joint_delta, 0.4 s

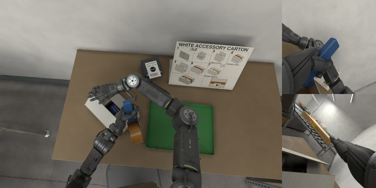R joints 62 25 -68 75 121 -56 -72, 536 36 209, -1 47 -88, -12 88 47, 25, tips 47 87 63, 23 120 82, 3 128 86, -15 122 82, -34 103 71. L joints 11 5 -43 131 11 -40 103, 404 -127 368, 6 -99 16, -100 -4 8, 0, tips 26 -57 86, 17 -41 99, 4 -24 70, -7 -20 70, -18 -28 72. Torso joints 749. Base. Camera 237 -105 1066, 32 -5 -95, -17 -99 0

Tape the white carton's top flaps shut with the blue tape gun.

R505503497505503501504501t501500500i500500500m500500500r500499501l501500501 L505495502506501482502500t497480471i500505498m500499495r501500495l504503494 T491 B500500500
